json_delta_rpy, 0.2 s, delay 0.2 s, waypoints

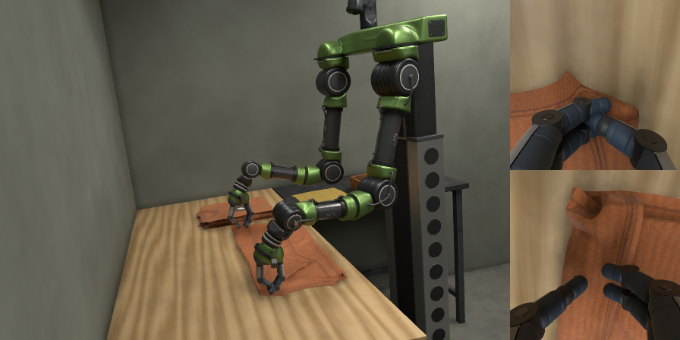R 537 -263 51, 0 0 -100, -99 -11 0, 15, tips 0 -16 146, 12 15 147, -12 15 147. L 598 285 13, 0 0 -100, 98 -21 0, 0, tips 0 -5 139, 12 7 141, -12 8 141. Base. Camera 956 1495 646, -27 -94 -20, -95 30 -12

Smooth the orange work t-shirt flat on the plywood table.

{"right": {"position": {"x": 7.5, "y": -7.7, "z": -22.1}, "rotation": {"roll": -0.1, "pitch": 0.4, "yaw": -0.7}, "grip": 0.11, "thumb": {"thumb_x": 0.0, "thumb_y": -0.3, "thumb_z": 0.1}, "index": {"index_x": 0.0, "index_y": -0.5, "index_z": -0.7}, "middle": {"middle_x": 0.0, "middle_y": -0.3, "middle_z": 0.2}}, "left": {"position": {"x": 0.1, "y": 0.3, "z": -0.7}, "rotation": {"roll": 0.1, "pitch": 0.0, "yaw": -0.3}, "thumb": {"thumb_x": 0.0, "thumb_y": -17.5, "thumb_z": -13.1}, "index": {"index_x": 0.0, "index_y": 14.6, "index_z": -10.0}, "middle": {"middle_x": 0.0, "middle_y": 14.2, "middle_z": -8.7}}, "base": {"forward": -0.1, "left": -0.2, "turn_left": 0.0}}
